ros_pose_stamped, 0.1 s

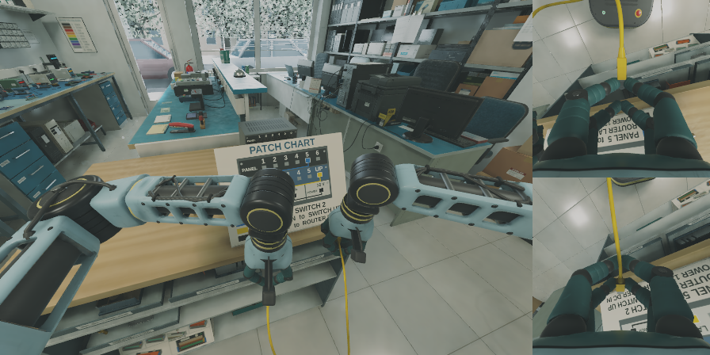R 403 -170 951, 10 -2 -99, 18 98 0, 0, tips 19 -4 129, 19 5 130, -19 10 130, -19 -13 131. L 329 2 959, 5 0 -100, -1 100 0, 1, tips 19 9 130, 19 -8 130, -19 -5 130, -19 5 130. Base. Camera 141 1 1352, 80 2 -60, 2 -100 0
right_pose: {position: {x: 0.4026, y: -0.1704, z: 0.9505}, orientation: {x: 0.088, y: 0.995, z: -0.005, w: 0.052}}
right_gripper: {position: 0.0000}
right_thumb: {thumb_x: 0.0188, thumb_y: -0.0036, thumb_z: 0.1289}
right_index: {index_x: 0.0186, index_y: 0.0052, index_z: 0.1300}
right_middle: {middle_x: -0.0186, middle_y: 0.0102, middle_z: 0.1304}
right_ring: {ring_x: -0.0186, ring_y: -0.0127, ring_z: 0.1308}
left_pose: {position: {x: 0.3294, y: 0.0017, z: 0.9594}, orientation: {x: -0.004, y: 1.000, z: 0.002, w: 0.026}}
left_gripper: {position: 0.0012}
left_thumb: {thumb_x: 0.0187, thumb_y: 0.0091, thumb_z: 0.1303}
left_index: {index_x: 0.0186, index_y: -0.0083, index_z: 0.1297}
left_middle: {middle_x: -0.0186, middle_y: -0.0046, middle_z: 0.1299}
left_ring: {ring_x: -0.0186, ring_y: 0.0050, ring_z: 0.1300}
base: {forward: 0.0000, left: 0.0000, turn_left: 0.000}

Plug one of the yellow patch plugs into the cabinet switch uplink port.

right_pose: {position: {x: 0.4022, y: -0.1705, z: 0.9508}, orientation: {x: 0.088, y: 0.995, z: -0.005, w: 0.052}}
right_thumb: {thumb_x: 0.0187, thumb_y: 0.0246, thumb_z: 0.1075}
right_index: {index_x: 0.0186, index_y: -0.0356, index_z: 0.0911}
right_middle: {middle_x: -0.0186, middle_y: -0.0333, middle_z: 0.0915}
right_ring: {ring_x: -0.0186, ring_y: 0.0329, ring_z: 0.0919}
left_pose: {position: {x: 0.3290, y: 0.0016, z: 0.9596}, orientation: {x: -0.004, y: 1.000, z: 0.002, w: 0.026}}
left_gripper: {position: 0.0000}
left_thumb: {thumb_x: 0.0187, thumb_y: -0.0128, thumb_z: 0.1184}
left_index: {index_x: 0.0186, index_y: 0.0248, index_z: 0.1047}
left_middle: {middle_x: -0.0186, middle_y: 0.0264, middle_z: 0.1066}
left_ring: {ring_x: -0.0186, ring_y: -0.0262, ring_z: 0.1066}
base: {forward: -0.0016, left: -0.0073, turn_left: 0.010}
